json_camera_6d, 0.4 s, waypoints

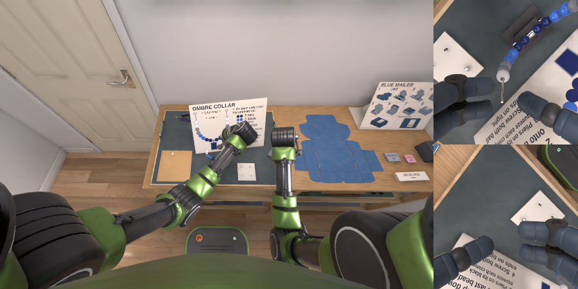R 278 43 830, 0 51 86, -68 64 -37, 20, tips 0 -19 129, 12 18 131, -12 18 131. L 63 23 902, 0 50 87, -66 -65 38, 19, tips 0 19 129, 12 -17 130, -12 -18 130. Base. Camera 1769, 0 -50 -87
{"right": {"position": [0.278, 0.043, 0.830], "rotation": [0.737, 0.583, -0.343, -0.676, 0.636, -0.371], "gripper": 0.020, "thumb": [0.000, -0.019, 0.129], "index": [0.012, 0.018, 0.131], "middle": [-0.012, 0.018, 0.131]}, "left": {"position": [0.063, 0.023, 0.902], "rotation": [-0.755, 0.567, -0.330, -0.656, -0.653, 0.378], "gripper": 0.019, "thumb": [0.000, 0.019, 0.129], "index": [0.012, -0.017, 0.130], "middle": [-0.012, -0.018, 0.130]}, "base": [0.000, 0.000, 0.000]}

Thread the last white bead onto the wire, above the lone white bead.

{"right": {"position": [0.278, 0.043, 0.830], "rotation": [0.737, 0.583, -0.343, -0.676, 0.637, -0.371], "gripper": 0.020, "thumb": [0.000, -0.019, 0.129], "index": [0.012, 0.018, 0.131], "middle": [-0.012, 0.018, 0.131]}, "left": {"position": [0.046, 0.006, 0.879], "rotation": [-0.755, 0.567, -0.329, -0.656, -0.653, 0.378], "gripper": 0.020, "thumb": [0.000, 0.019, 0.130], "index": [0.012, -0.018, 0.131], "middle": [-0.012, -0.018, 0.131]}, "base": [0.000, 0.000, 0.000]}
